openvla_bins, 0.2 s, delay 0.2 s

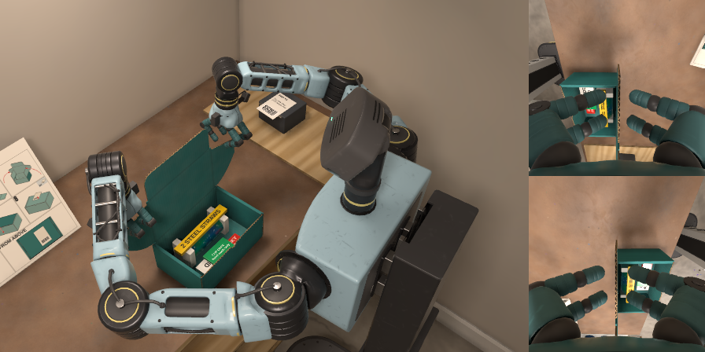R -105 -89 1525, -7 72 69, 80 45 -39, 25, tips 19 -21 108, 19 20 108, -19 20 108, -19 -20 108. L -315 120 1334, 4 62 79, -80 -45 39, 25, tips 19 21 108, 19 -20 108, -19 -20 108, -19 20 108. Base. Camera 1311, 2 -67 -74

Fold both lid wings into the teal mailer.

129 136 134 128 128 128 32 128 131 127 128 124 126 128 124 126 128 132 126 130 134 136 128 129 128 37 128 128 129 128 128 130 128 128 130 128 128 130 128 128 128
